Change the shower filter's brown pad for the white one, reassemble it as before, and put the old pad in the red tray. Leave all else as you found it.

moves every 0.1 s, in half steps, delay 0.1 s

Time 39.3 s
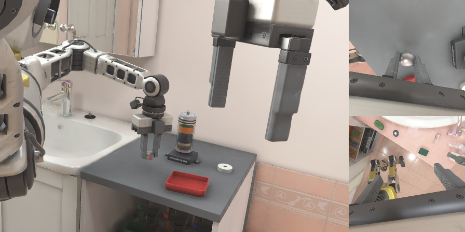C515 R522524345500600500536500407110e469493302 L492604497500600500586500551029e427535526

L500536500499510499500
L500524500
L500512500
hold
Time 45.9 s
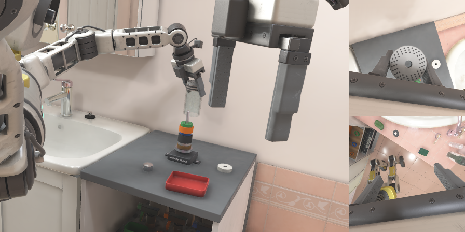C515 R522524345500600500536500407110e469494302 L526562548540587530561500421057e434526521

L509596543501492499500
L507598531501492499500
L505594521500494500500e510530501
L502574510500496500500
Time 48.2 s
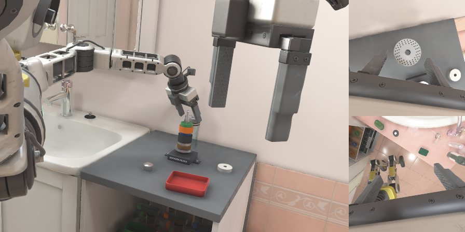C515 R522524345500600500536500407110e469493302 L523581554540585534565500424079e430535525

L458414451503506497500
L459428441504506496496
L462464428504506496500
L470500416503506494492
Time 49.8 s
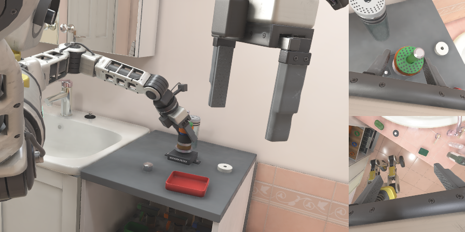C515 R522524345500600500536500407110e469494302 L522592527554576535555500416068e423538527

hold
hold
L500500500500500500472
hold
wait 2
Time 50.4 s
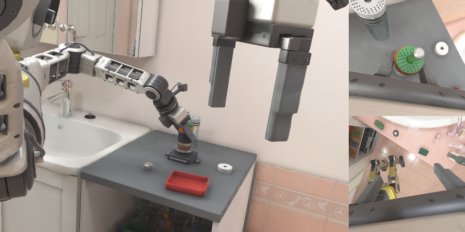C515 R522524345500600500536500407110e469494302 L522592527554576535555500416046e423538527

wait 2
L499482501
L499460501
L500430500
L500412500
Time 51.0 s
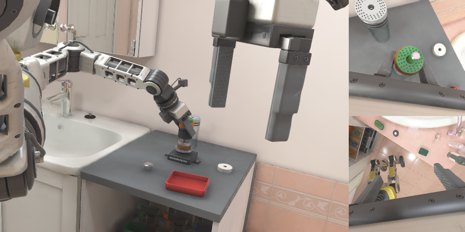C515 R522524345500600500536500407110e469494302 L522587527554577535555500416046e423537527

L500404500
L500404500e501464493
L497414503500498500500
L493430507500496500500
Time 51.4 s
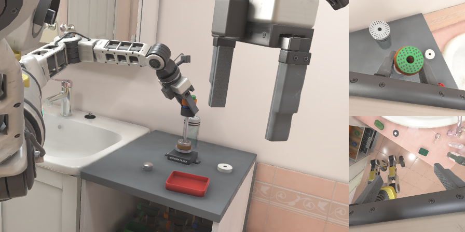C515 R522524345500600500536500407110e469493302 L522567527554576535555500416046e422531526

L481466521500492500500
L468504536500492500500
L453540552500490500500
L445562558500490500500
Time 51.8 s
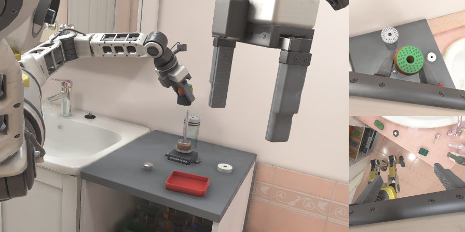C515 R522524345500600500536500407110e469493302 L517562533552577538559500419046e419529526

L445576558500488500500
L449584553500488500500
L457594545500488500500
L464600537500488500500
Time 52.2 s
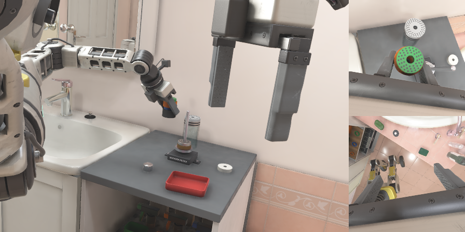C515 R522524345500600500536500407110e469493302 L505579545549577542566499425046e408538528

L473602527500488500500e489520501
L481598518500488500500e504514501
L489580509501492501500e510508501
L494558503500496500500
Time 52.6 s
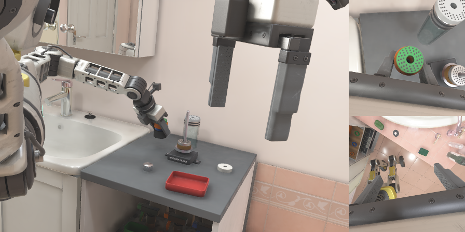C515 R522524345500600500536500407110e469493302 L500600550545577546572500431046e405542528

L500536500500498500500
L500524500
L500512500
hold
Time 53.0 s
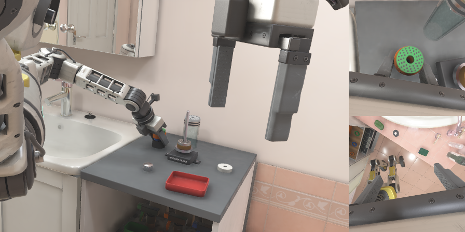C515 R522524345500600500536500407110e469493302 L500608550544577547573500431046e407544528

hold
L500500500500500500523
hold
hold
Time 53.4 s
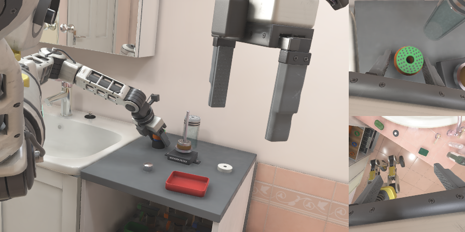C515 R522524345500600500536500407110e469493302 L500608550544576547573500431069e407544528

hold
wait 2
L491492489
L479484476500502500500
L464472456501506499500
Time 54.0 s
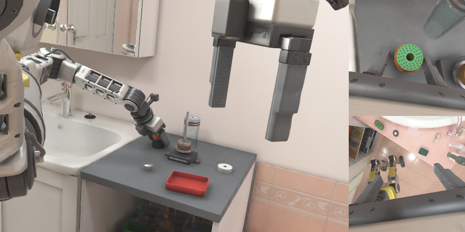C515 R522524345500600500536500407110e469493302 L499607549544577547573500431069e406544528

L459462441503510497500
L474458433504512496500
L501460436504514496497
L541466446503516497500
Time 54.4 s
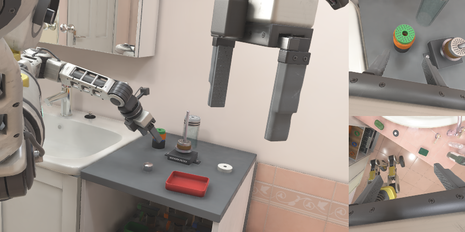C515 R521524345500600500536500407110e469493302 L492599536550574545567500426069e396545527

L573472455503516497500
L593480466503514497500
L596488471503512497500e592476500
L584496482501510496500e578478495
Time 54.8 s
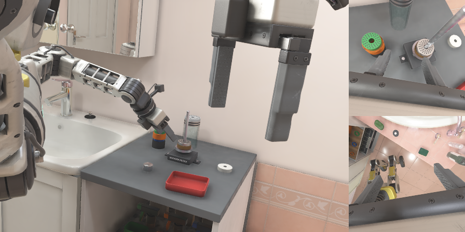C515 R522524345500600500536500407110e469493302 L508594527556572541559500419066e407542528

L566502493501508496500e556490494
L543512504501506499500
L526518507
L512514508
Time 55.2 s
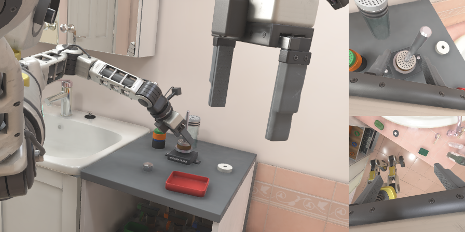C515 R522524345500600500536500407110e469493302 L520595526559571538555500416066e421539527

hold
hold
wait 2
L500500500500500500474
hold
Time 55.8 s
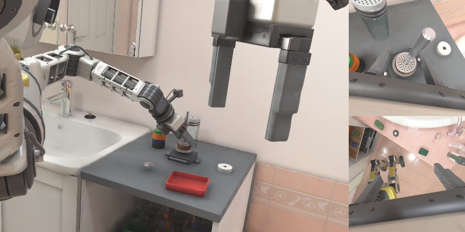C515 R522524345500600500536500407110e469493302 L521596527559571538554500416066e422540527

hold
hold
hold
hold
L500484500
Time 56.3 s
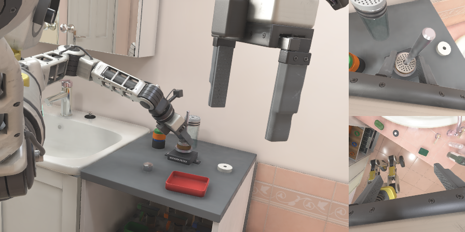C515 R522524345500600500536500407110e469493302 L521596527559571538554500416043e422540527

L500464500
L500436500
L500418500
L500408500
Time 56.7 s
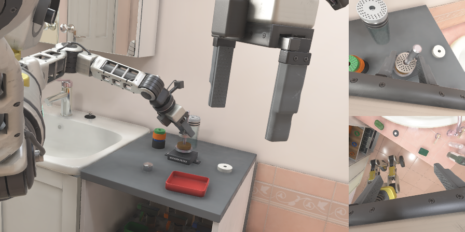C515 R522524345500600500536500407110e469493302 L521587527559571538554500416043e421538527

L500408500
L500414500
L503424497e504470493
L514454491500498500500
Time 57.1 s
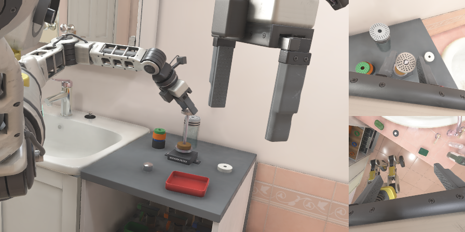C515 R522524345500600500536500407110e469493302 L521568527559571538554500416043e420533527

L529484480
L549516466500498500500
L566538457
L571554451500496500500
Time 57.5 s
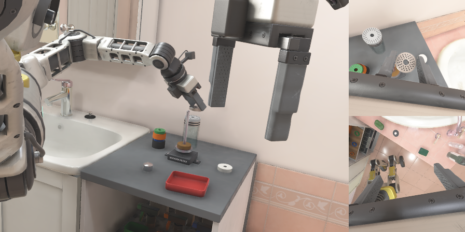C515 R521524345500600500536500407110e469494302 L529566522559571539555500417043e426529524

L570564450
L563574454501498499500
L555582463501498499500e568526470
L541590472e553528475
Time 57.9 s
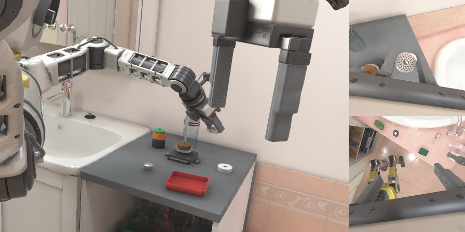C515 R522524345500600500536500407110e469494302 L543580512558571541557500418043e444531518

L529590480499498499500
L514574488
L504550496500498500500
L500524500
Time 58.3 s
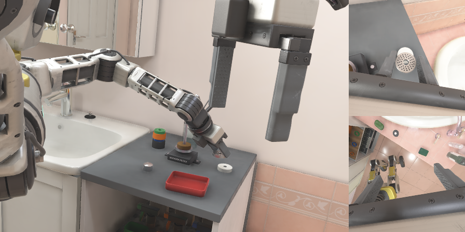C515 R522524345500600500536500407110e469493302 L548597508557571541559500419043e453538514

hold
hold
hold
L507506507
L516514512
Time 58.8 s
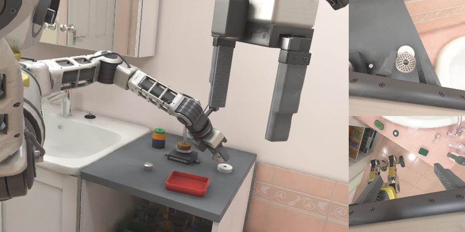C515 R522524345500600500536500407110e469493302 L548599508557571542559500419043e454540513

L528522517
L532526521
L523528516
L512526508
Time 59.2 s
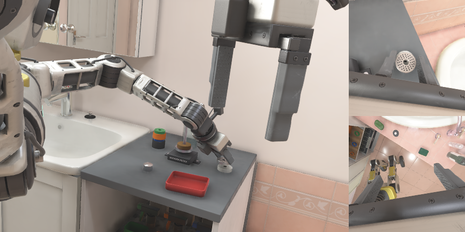C515 R522524345500600500536500407110e469493302 L553603512557571542559500419043e457543511

hold
L501504501
L500502500
hold
L500502500500500500523
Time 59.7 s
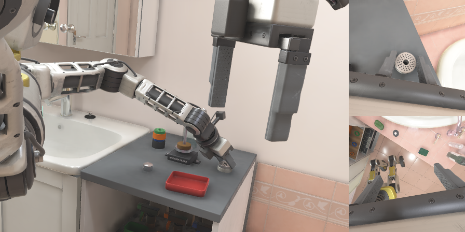C515 R522524345500600500536500407110e469493302 L555607513557571542559500419043e458545510

hold
hold
hold
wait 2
L488494492
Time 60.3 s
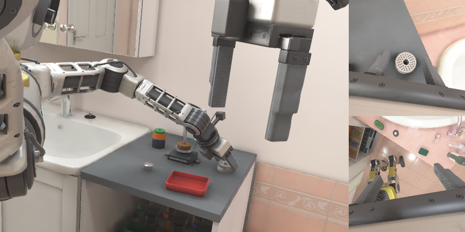C515 R522524345500600500536500407110e469493302 L555607513557571542559500419066e458545510

L474486481
L453474468
L436466461500502500503
L421462468e449468532
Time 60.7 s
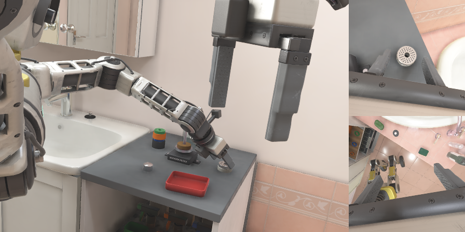C515 R522524345500600500536500407110e469493302 L550604509557571542559500419066e455543513

L413458483500502500500
L411458506
L412462528499502501500
L417468549499502501500
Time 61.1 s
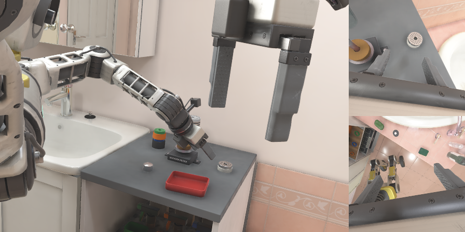C515 R522524345500600500536500407110e469494302 L532595505558570541557500418069e442537520

L426476560500502500500
L449492565500502500500
L473510562
L501530552500502500500
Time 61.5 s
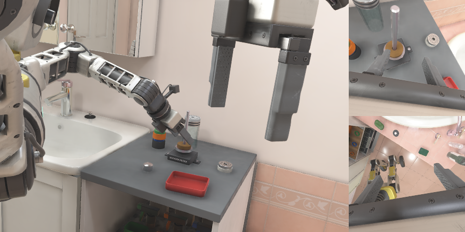C515 R521524345500600500536500407110e469494302 L517590517559570540556499417069e422538527

L522542541500502500500
L527538530
L522526517
L512514508
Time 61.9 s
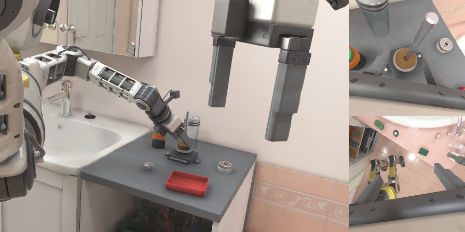C515 R522524345500600500536500407110e469494302 L520598526559571539555499417069e421541527

hold
hold
hold
L500500500500500500470
hold
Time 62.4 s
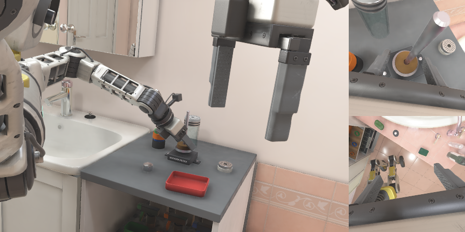C515 R522524345500600500536500407110e469494302 L521599527559570539555499417069e423541527

hold
L500500500
hold
hold
L500482500e501486499
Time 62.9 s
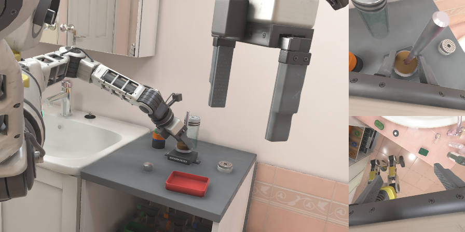C515 R522524345500600500536500407110e469494302 L521599527559570539555499417046e423541527

L500460500
L500428500
L500406500
L499394499
